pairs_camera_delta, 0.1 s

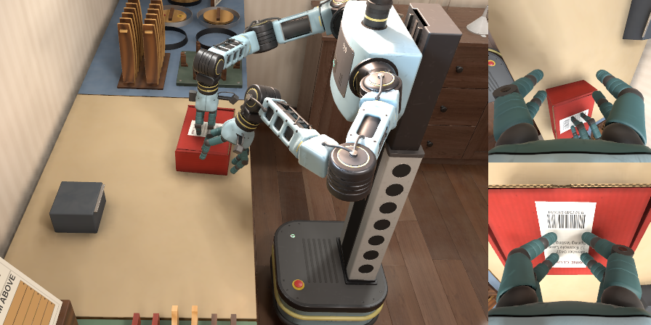R -117 -110 1467, -9 75 66, -7 66 -75, 34, tips 18 -25 131, 19 25 131, -19 25 131, -19 -25 131. L -65 -12 1279, -49 63 59, -87 -41 -28, 75, tips 19 46 131, 19 -45 131, -19 -46 131, -19 46 131. Base. Camera 1803, 5 -75 -66

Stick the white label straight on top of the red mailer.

R: position x=+9 y=-5 z=-5 rotation rx=+0.1 ry=-0.2 rz=+0.3 grip=-1 thumb thumb_x=+0 thumb_y=+1 thumb_z=+0 index index_x=+0 index_y=+0 index_z=+0 middle middle_x=+0 middle_y=+0 middle_z=+1 ring ring_x=+0 ring_y=+0 ring_z=+0 | L: position x=-5 y=+8 z=-14 rotation rx=-0.1 ry=+1.2 rz=-1.2 grip=+1 thumb thumb_x=+0 thumb_y=+0 thumb_z=+0 index index_x=+0 index_y=+0 index_z=+0 middle middle_x=+0 middle_y=+0 middle_z=+0 ring ring_x=+0 ring_y=+0 ring_z=+0 | base forward=+0 left=+0 turn_left=+0.0
